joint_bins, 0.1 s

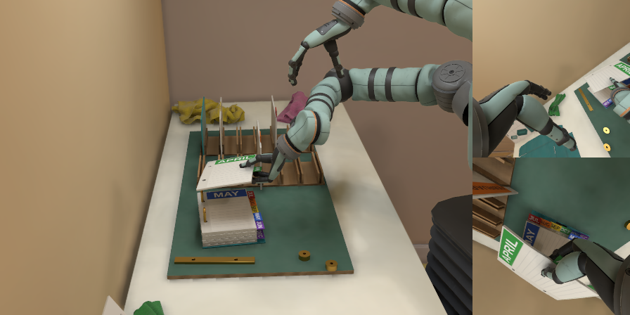R joints 67 64 -60 112 66 -100 -52, 592 -288 162, 88 -46 -13, -4 20 -98, 0, tips 13 34 104, 21 43 106, 6 44 104. L joints 146 27 -92 69 -106 99 -139, 484 -98 444, 0 0 -100, -100 0 0, 81, tips 13 10 103, 18 -89 104, 3 -90 105. Torso joints 232. Base. Camera 875 928 800, -19 -88 -44, -97 23 -3

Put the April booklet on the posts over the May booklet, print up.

126 126 124 126 117 134 116 0 128 128 128 128 128 128 128 128 128 128 128 128 128 128 128 128 255 128 128 128 128 128 128 128 128 128 128 128 128 128
